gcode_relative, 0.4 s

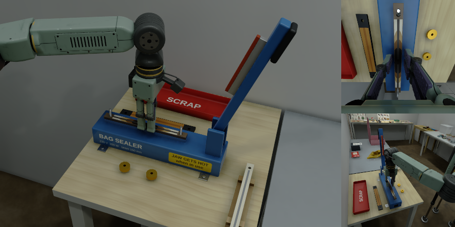R 643 -319 95, 0 1 -100, -95 30 0, 27. Base. Camera -114 -377 736, 77 0 -63, 3 -100 3

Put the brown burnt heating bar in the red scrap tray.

G91 G1 X-0.2 Y0.1 Z-5.6
